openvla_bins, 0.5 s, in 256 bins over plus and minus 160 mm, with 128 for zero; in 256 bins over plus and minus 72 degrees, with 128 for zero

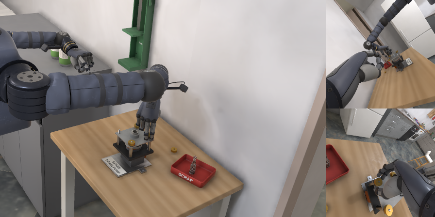R -46 94 1479, -12 86 50, -19 48 -86, 28, tips 15 25 125, 24 68 125, 7 68 126, -10 40 66, -22 40 59. L -322 -134 1674, 34 94 1, -59 21 78, 0, tips 32 -78 95, 29 -109 121, 6 -40 64, -10 -38 59, -22 -37 55. Camera 958, 12 -86 -50

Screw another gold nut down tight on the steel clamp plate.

128 128 128 128 127 127 69 128 130 128 128 126 128 128 126 128 128 128 128 128 128 128 128 128 128 128 128 128 0 128 128 128 128 128 128 128 128 128 128 128 128 128 128 128
